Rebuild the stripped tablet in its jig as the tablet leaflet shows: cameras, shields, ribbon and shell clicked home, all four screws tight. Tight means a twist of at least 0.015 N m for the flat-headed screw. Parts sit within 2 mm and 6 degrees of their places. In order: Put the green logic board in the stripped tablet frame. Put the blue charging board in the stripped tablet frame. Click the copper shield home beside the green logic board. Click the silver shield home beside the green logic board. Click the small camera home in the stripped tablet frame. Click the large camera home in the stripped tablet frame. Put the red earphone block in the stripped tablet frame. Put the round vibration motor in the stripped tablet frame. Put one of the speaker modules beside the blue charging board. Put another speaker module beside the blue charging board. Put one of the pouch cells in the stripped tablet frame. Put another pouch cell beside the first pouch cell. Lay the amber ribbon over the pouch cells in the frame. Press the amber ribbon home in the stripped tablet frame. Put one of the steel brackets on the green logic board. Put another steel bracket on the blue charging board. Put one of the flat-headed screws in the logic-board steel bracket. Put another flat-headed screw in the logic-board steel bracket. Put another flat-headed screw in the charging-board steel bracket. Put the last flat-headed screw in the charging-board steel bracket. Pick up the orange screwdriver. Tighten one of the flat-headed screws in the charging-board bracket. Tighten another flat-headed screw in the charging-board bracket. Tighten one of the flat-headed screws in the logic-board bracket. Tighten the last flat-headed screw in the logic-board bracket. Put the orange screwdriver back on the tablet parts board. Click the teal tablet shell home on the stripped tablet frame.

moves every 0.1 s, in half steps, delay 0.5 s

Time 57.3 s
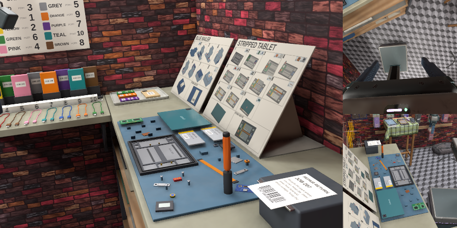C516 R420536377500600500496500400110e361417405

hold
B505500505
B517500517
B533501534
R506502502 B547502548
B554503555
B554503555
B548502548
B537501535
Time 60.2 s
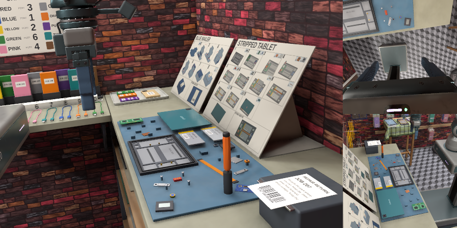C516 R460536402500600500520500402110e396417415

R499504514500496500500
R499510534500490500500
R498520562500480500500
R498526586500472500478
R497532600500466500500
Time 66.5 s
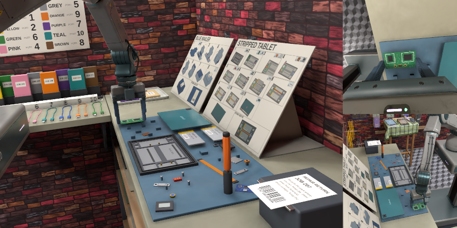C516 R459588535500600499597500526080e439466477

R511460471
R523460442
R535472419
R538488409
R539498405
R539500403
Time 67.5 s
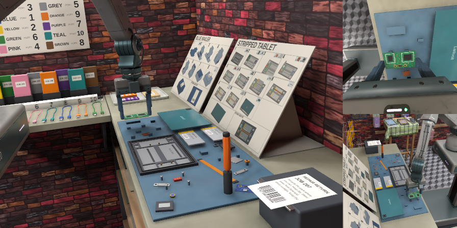C516 R466580517500600499597500526080e441456465

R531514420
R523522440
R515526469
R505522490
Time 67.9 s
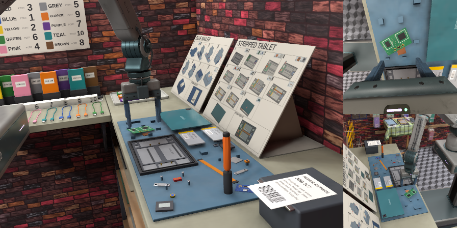C516 R476580494500600500597500526078e446451449

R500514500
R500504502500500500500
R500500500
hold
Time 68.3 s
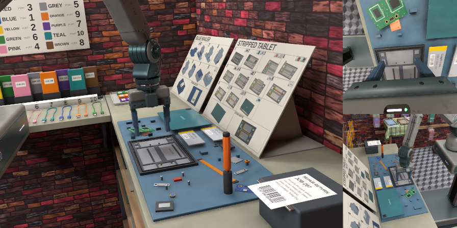C516 R481584481500600499597500525078e449452442

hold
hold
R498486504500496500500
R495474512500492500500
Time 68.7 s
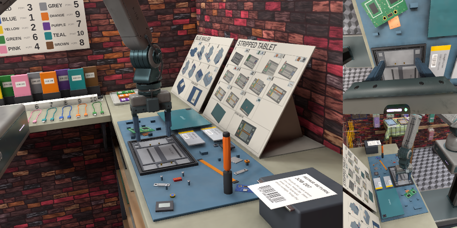C516 R481585481500600499597500526078e450453443

R484474543500482500500
R471482574500474500511
R463492595500468500500
R461498597500468500500
R466504585500472500500
R472508570500476500500
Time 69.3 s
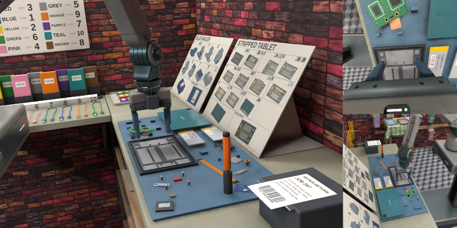C516 R480582483500600499596500529078e448451443

R482514543500484500500
R492516517502490500500
R500512504
R500504500500498500500
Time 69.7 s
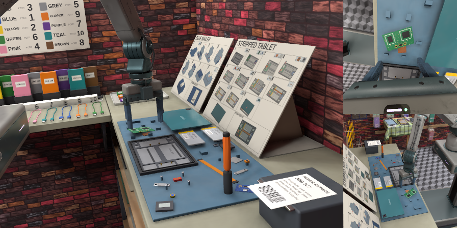C516 R473580503500600499586501550089e446454454

hold
hold
R498508500
R498518500
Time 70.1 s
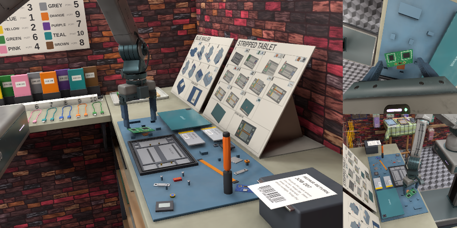C516 R470583510500600499581501559089e447457457

R498526500
R500528500502502500500
R500520500
R498512500
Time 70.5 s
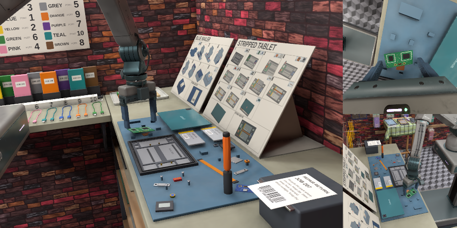C516 R470584510500600499580501560089e447457458

R498506500
hold
hold
R500500500500500500497
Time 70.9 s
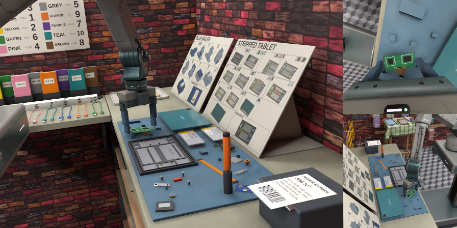C516 R469589510500600500581500559089e448461460

hold
R500500500500500500497
hold
R500500498500500500497
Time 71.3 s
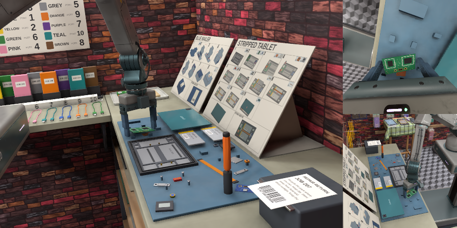C516 R469590510500600500581500559089e448461460

hold
R502500500500500500497
hold
hold
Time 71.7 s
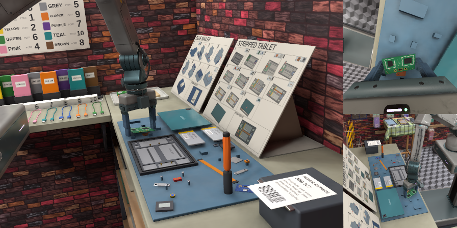C516 R469590510500600500581500559083e448461460

hold
R498498500500500500497
R496498498
R494498497
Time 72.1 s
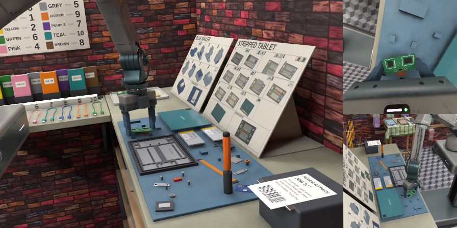C516 R469590510500600500581500559078e448461460

R492498497
R492500499
R492502499
hold
R498500498500500500510
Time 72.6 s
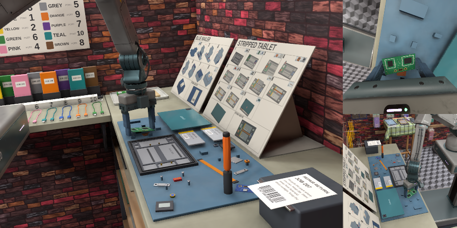C516 R469590510500600500581500559078e448461460

R500498498
R502494496
R503492494
R503492494
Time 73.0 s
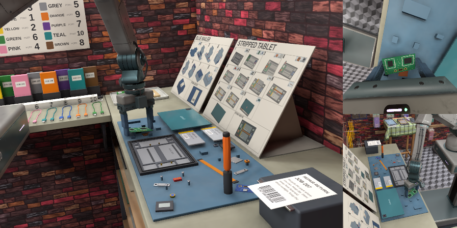C516 R468590510500600500581500559078e448460460

R502494496
hold
hold
hold
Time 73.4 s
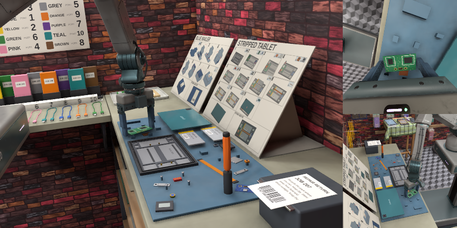C516 R468589509500600500581500559088e447459459

R502500500
hold
R502500500
R500500500500498500497
R500500500500500500496
R500500500500500500497
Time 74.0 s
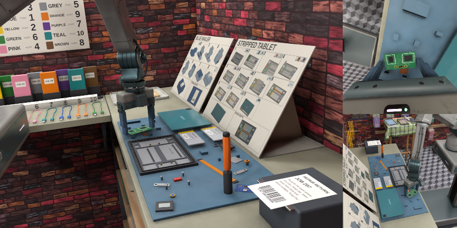C516 R468588509500600500581500559088e447459459

hold
R500500500500500500497
hold
R500500500500500500497
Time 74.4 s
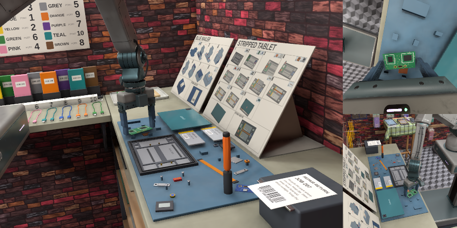C516 R468588509500600500580500559084e448459459

hold
hold
R500500500500500500496
R500500500500500500508
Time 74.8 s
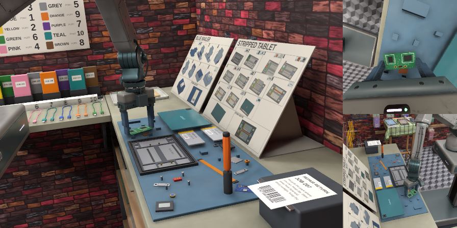C516 R468588509500600500581500559079e448459459

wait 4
R500486498
R503472490500504500500
R518468461500514500500
R532476431500526500500
R542488409500534500500
R543496405500536500500
R538504415498530502500
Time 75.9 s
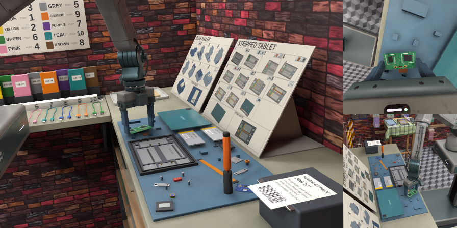C516 R469586508500600500581500558080e447457457

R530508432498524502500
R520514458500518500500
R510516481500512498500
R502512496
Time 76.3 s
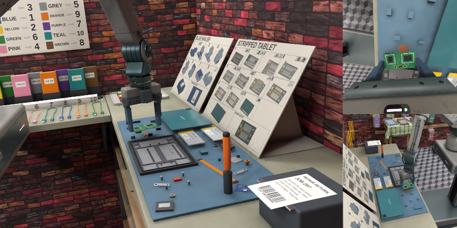C516 R476582491500600500592500539080e448452447

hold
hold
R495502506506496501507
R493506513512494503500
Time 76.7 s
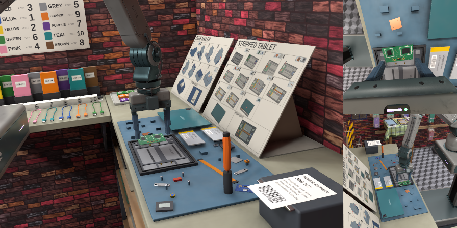C516 R481585481500600500597500526077e450453443

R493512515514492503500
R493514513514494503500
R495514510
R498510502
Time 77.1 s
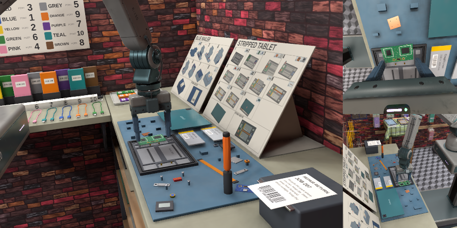C516 R481586482500600501596500526085e450453443

hold
hold
R500502500500500500497
hold
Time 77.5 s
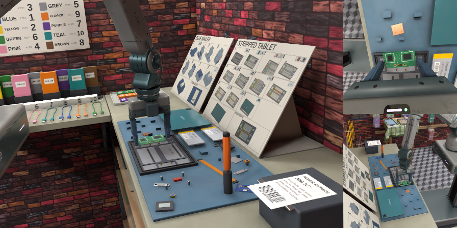C516 R479588485498600510595499530084e453456439

R500502500500500498497
hold
R500502500500500500497
hold
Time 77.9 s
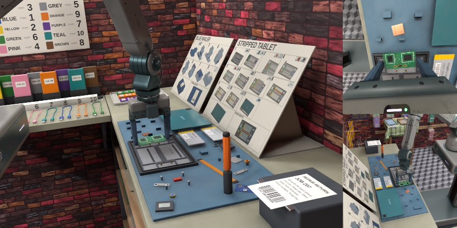C516 R479589485497600509595500530084e454456439

hold
R500502500500500498508
hold
hold
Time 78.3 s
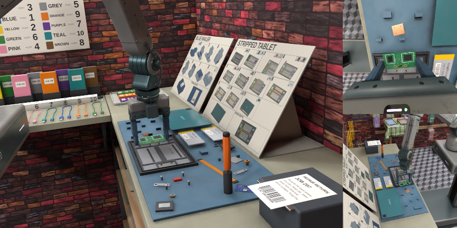C516 R479589485498600509595499530080e453456439

hold
hold
R500500500
R500496498
